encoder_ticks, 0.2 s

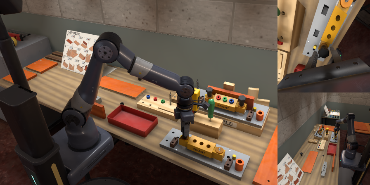R joints 62 37 80 0 63 167, 290 -425 122, 0 -1 -100, -75 -67 0, 45. Torso joints 440. Base. Camera -489 -814 899, 65 53 -55, 58 -81 -9
2749,2468,2957,2049,2762,3944,45,440,0,0,2048

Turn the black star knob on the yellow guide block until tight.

2750,2469,2958,2051,2762,3681,45,440,0,0,2048
